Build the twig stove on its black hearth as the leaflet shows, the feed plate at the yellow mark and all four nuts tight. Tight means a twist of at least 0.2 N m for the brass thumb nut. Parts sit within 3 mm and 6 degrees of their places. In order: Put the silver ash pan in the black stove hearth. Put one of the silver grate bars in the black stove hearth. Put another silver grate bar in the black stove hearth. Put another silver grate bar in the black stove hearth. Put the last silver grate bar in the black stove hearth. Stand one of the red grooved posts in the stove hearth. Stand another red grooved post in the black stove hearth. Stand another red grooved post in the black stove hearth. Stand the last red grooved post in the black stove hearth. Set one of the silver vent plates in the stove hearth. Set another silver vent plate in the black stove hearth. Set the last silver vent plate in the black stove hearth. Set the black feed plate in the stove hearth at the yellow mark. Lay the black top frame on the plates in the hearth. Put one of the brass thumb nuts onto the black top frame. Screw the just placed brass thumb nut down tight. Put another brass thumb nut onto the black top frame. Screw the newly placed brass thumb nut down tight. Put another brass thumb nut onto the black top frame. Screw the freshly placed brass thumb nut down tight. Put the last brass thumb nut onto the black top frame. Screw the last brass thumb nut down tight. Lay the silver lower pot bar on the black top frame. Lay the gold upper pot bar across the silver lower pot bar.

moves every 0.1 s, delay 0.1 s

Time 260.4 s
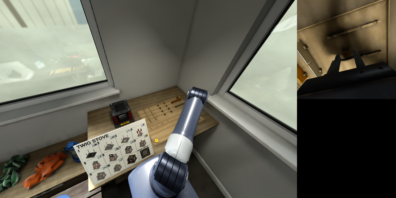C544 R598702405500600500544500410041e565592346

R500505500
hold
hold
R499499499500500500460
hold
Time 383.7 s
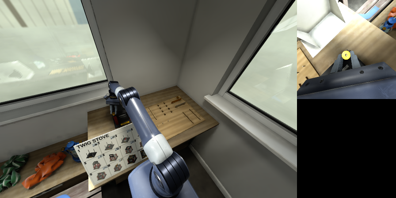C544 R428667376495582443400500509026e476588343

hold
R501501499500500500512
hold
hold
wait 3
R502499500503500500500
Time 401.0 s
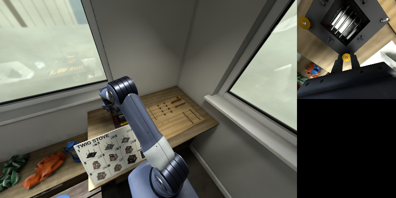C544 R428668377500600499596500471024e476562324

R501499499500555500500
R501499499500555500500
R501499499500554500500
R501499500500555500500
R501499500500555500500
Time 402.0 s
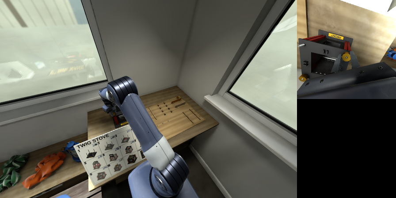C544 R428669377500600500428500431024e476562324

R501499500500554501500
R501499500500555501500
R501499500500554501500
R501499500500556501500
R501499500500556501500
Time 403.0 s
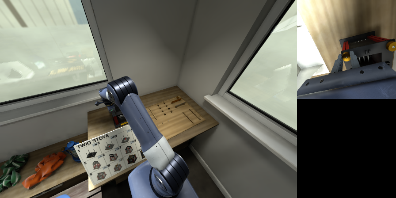C544 R428669377500600500472500596024e476562324

R501498500500554500500
R501498500500547500500
R501498500500537500500
R501498500500520500500
R501498500500507500500
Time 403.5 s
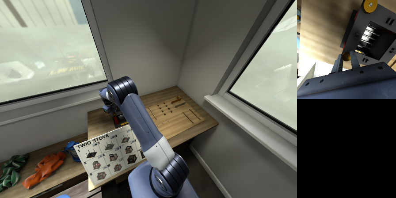C544 R428669377500600500553500585024e476562324

hold
hold
R501498499500485500510
R501498499500469500509
R501499499500457500500
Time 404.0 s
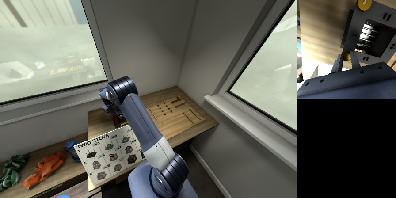C544 R428668377500600500542500591033e476562324

R501500499500450500500
R501500499500447500500
R502499499500445500500
R502499500500446500500
R501499500500446501500
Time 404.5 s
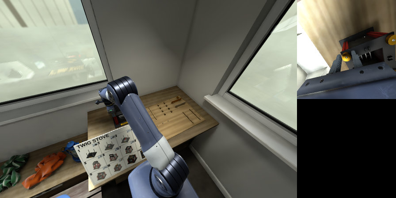C544 R428668377500600500448500586033e476562324

R501499499500446500500
R501499499500446500500
R501499499500446500500
R502499500500446500500
R501499499500445500500
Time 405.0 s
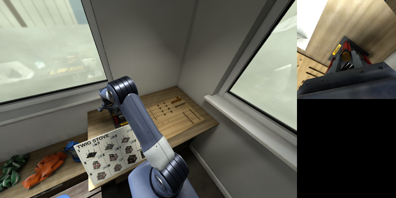C544 R428668377500600500400500499033e476562324

R501499499500446500500
R501499499500445500500
R501499500500446500500
R501499500500446500500
R501500499500445500500
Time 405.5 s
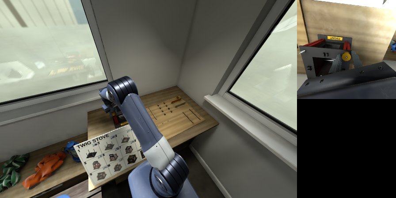C544 R428668377500600500449500414033e476562324

R501499499500445500500
R501499499500446500500
R501499500500446501500
R501499500500446501500
R502499500501446500500
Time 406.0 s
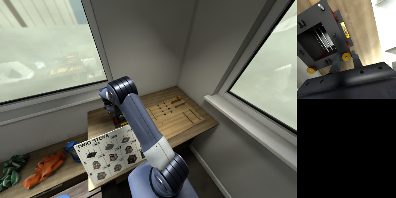C544 R428669377500600499548499412033e476562324

R502499499501445500500
R501499499500445500500
R501499499500446500500
R501499499500455500500
R501499499500466501467
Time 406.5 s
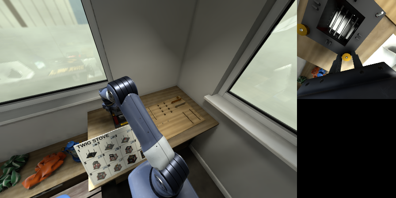C544 R428669376500600500600500494033e476562324

R501499500500493501500
R501499500500522500500
R501499500500542500500
R501499500500551500500
R501499500500554500500
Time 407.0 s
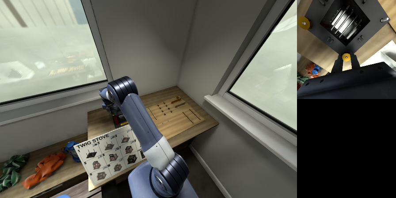C544 R428669377500600499596500470024e476562324

R501499499500554500500
R501499499500554500500
R501499499500555500500
R501499500500554500500
R501499500500555500500
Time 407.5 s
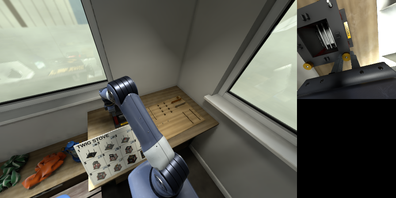C544 R428669377500600500534500406024e476562324

R501499500500555500500
R501499500499556500500
R501498500499555500500
R501498500500555500500
R501498500500555500500
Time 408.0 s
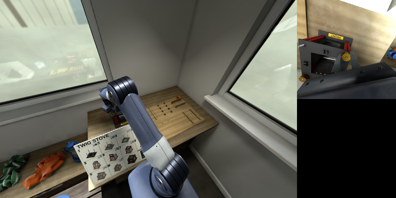C544 R428669377500600500429500430024e476562324

R501498500500555500500
R501498500500555500500
R501498500500554500500
R501498500500554500500
R501498500500554500500
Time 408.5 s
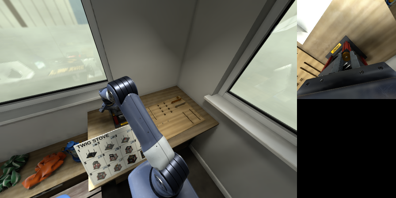C544 R428669377500600500401500516024e476562324

R501498500500555500500
R501498500500554500500
R501498500500555500500
R501498500500555500500
R501498500500554500500
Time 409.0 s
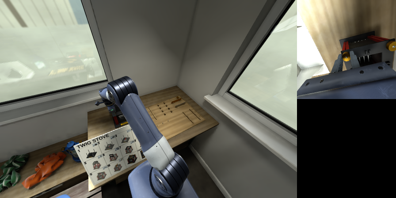C544 R428669377500600500473500596024e476562324

R501498500500554500500
R501498500500546500500
R501498500500535500500
R501498500500521500500
hold
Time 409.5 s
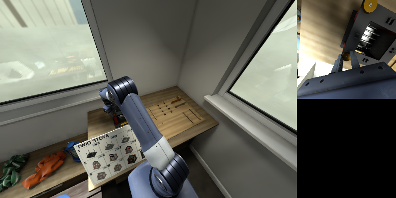C544 R428669377500600500553500585024e476562324

hold
hold
R501498500500485500510
R501498500500469500509
R501499499500458500500
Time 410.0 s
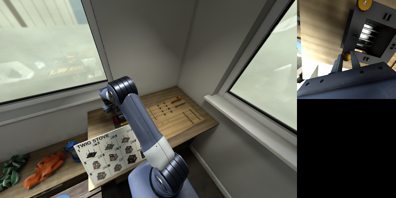C544 R428668377500600500542500591034e476562324

R501499499500450500500
R501499499500447500500
R501499499500446500500
R501499499500445500500
R502499499500445500500
